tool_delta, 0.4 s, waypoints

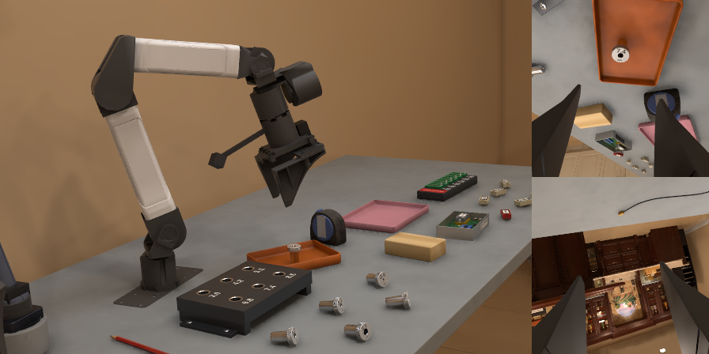R -291 369 681, 81 56 -18, 25 -5 97, 75. L 5 350 1399, 29 95 7, -28 1 96, 75. Camera 488, -1 22 98, 100 6 0

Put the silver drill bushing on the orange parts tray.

done
